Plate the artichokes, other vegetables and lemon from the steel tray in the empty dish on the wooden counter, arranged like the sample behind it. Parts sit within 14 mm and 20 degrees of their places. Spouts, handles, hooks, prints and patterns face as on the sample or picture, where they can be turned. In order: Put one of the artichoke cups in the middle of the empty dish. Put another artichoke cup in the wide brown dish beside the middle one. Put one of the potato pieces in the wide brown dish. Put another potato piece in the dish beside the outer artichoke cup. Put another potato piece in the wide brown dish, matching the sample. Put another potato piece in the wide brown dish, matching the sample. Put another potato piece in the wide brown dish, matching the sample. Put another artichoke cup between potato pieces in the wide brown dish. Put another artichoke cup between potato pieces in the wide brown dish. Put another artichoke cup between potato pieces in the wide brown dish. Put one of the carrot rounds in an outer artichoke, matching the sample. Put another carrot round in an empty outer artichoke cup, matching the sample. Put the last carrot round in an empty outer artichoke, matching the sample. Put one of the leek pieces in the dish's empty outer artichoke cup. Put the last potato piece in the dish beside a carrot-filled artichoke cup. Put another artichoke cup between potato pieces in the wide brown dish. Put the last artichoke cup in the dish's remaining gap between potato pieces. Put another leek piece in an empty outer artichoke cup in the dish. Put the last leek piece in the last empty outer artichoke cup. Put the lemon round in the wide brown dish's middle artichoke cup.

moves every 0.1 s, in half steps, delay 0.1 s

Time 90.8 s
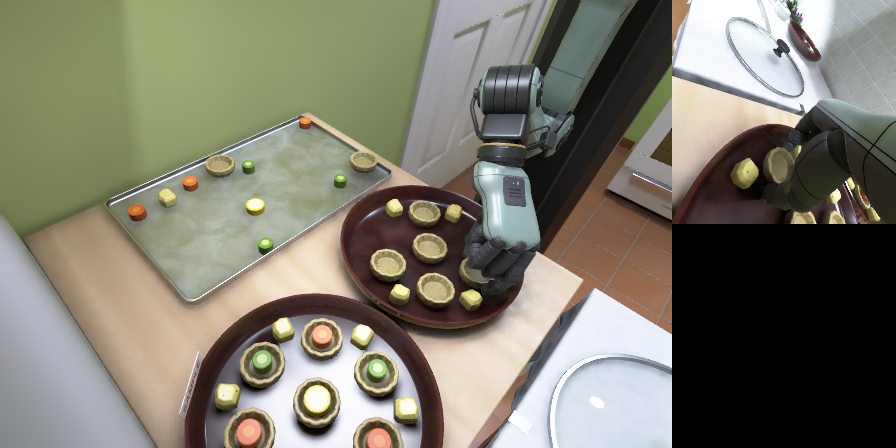C545 R564620352483598494514496401032t519520648i519590650m508553581r486550571e614609438

Ri500501500
Rt500495500i500505500
Ri500506500m500500504r500499504
Ri500505500m500499506r500499506
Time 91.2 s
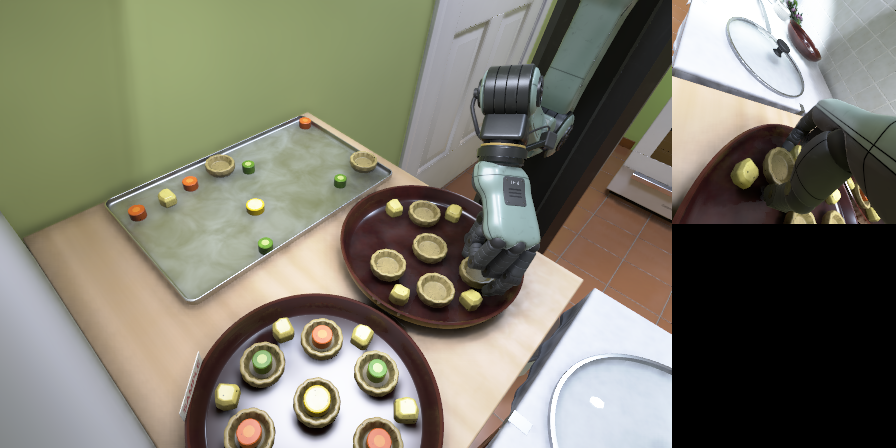C545 R564620352483598494514496401037t519517648i519594649m508553581r486550571e614609438

Rm500500507r500499506
R500490500r500500504
R500470500m500500503
R491454511502504501500r500500502
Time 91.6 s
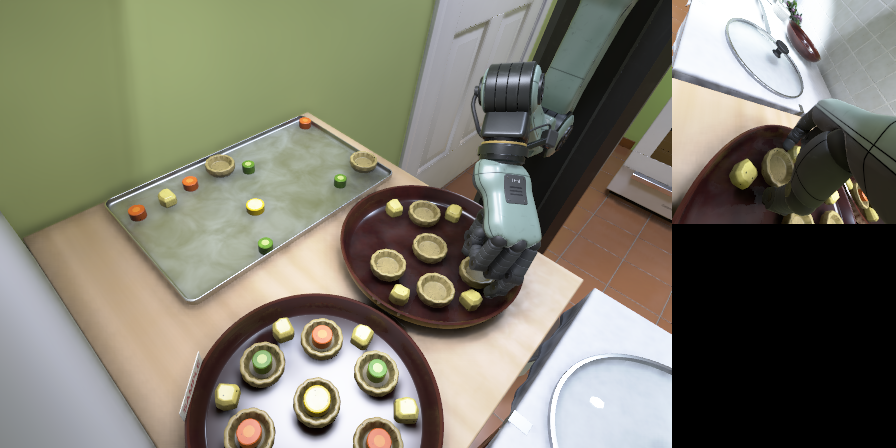C545 R564619352483598494514496401041t519514648i519597649m508553588r486548578e614609438

R477446530502512501500
R461452553502518501500t500504500i500496500
R448468574502520504500t500507500i500493500
R441484583502522504500t500510500i500494500
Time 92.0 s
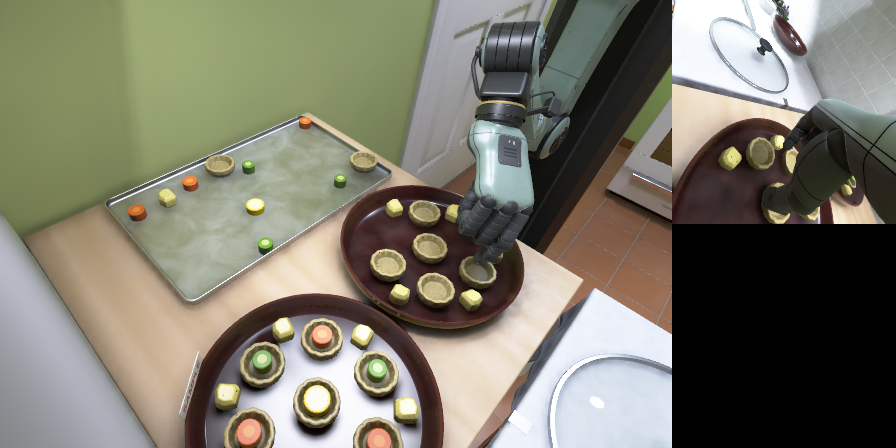C545 R557608361481598496505497400038t519516648i519595649m508552589r486548580e610608436

R438494586502522504500t500504500i500495500
R440498587505522504500t500503500i500496500
R440500587505522504500t500502500i500496500
R437500588504522505500t500503500
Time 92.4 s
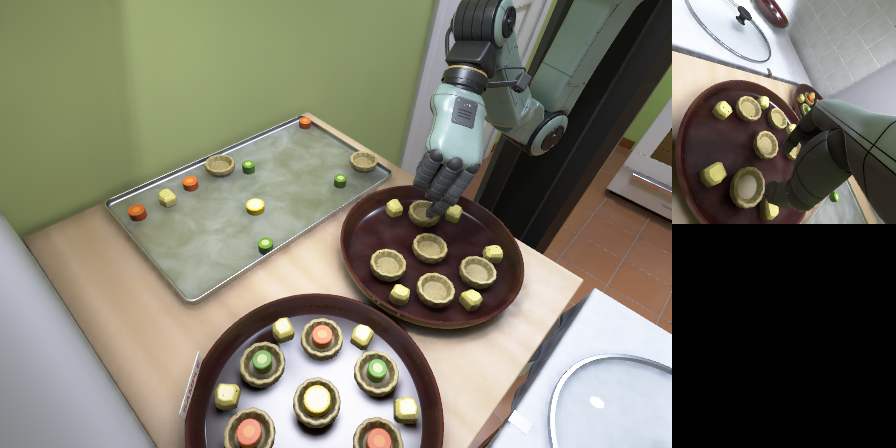C545 R544606380479598500488497401028t519523649i519589650m508552589r486548580e611609439

R437502588504522505500i501497500m500500499r500500499
R438502586504522505500t501500500i500500501m499500500r501500500
R438500586504524505500t500501500i500499500
R437500588504524505500t500505499i500496499m500500498r500500498
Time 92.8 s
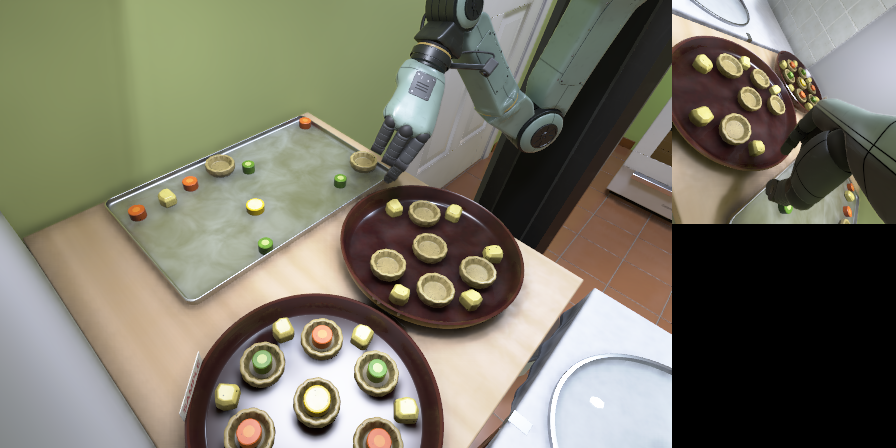C545 R530606399476597505472498404025t519525649i520587650m508552589r487548579e609609442

R437502588504522505500t500501500i500499500m500500501r499500500
R437502588504522505500r500500501
R435502587504522505500
R437500585505522504500
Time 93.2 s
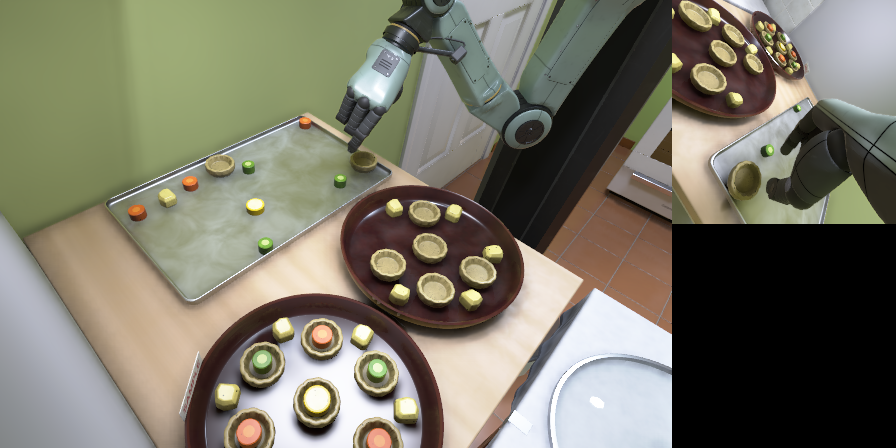C545 R516606419474596510456498410023t519527648i520586650m508552589r487548580e605608444

R438500586503522502500m500501500
R437502588504522505500
R436504589504524505500
R441508583504524505500
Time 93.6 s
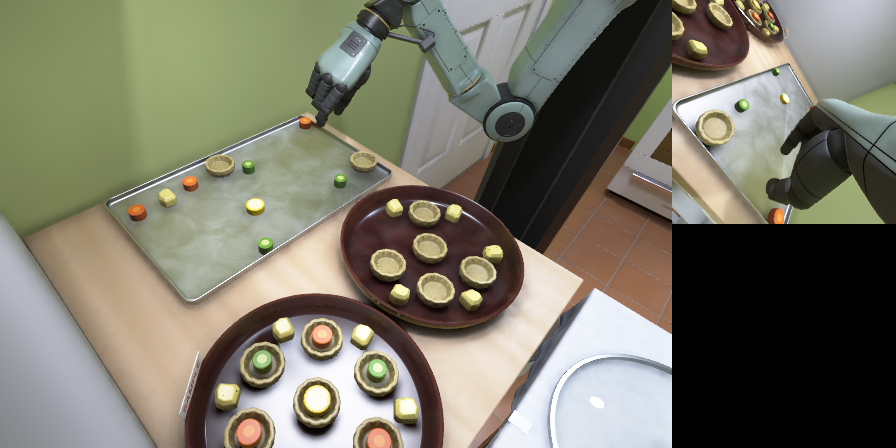C545 R502607438474595516442498419024t519526648i520586650m508552589r487548580e597606448

R448512571504522505500
R460514555504520505500
R472518536502516504500
R485518519502510504500
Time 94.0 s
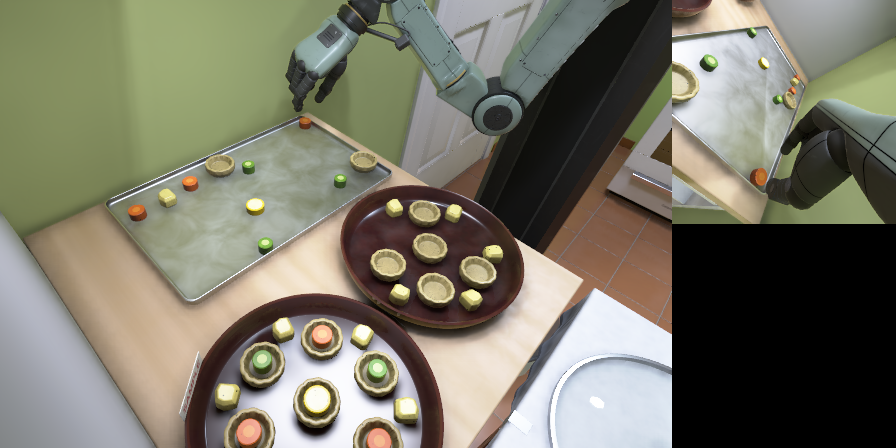C545 R492609453475594521429497429024t519526648i520586650m508552589r487548580e593605451

R495510506
R499502502502502501500
R500500500
hold
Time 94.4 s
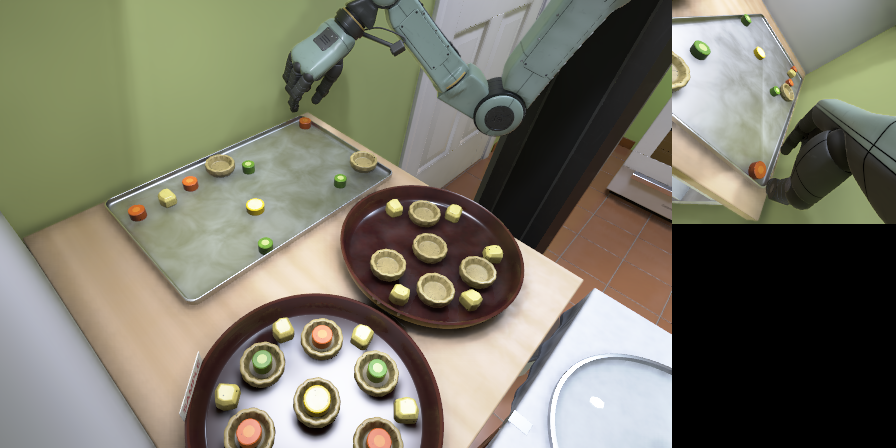C545 R491611455474594523427497432024t519526648i520586650m508552589r487548580e593605451

R500512500
R500532500
R500544500
R500540500
